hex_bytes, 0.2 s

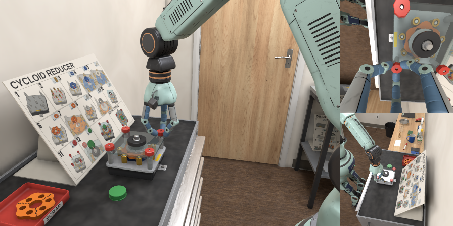R -25 330 683, 1 100 0, -77 1 64, 18, tips 0 -17 146, 16 9 146, -14 8 146. Base. Camera 1380, 0 37 93, 100 0 0

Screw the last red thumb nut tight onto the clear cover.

7FF7FA80180481FD32FAC8008008007FA7F57F2800800800800800800
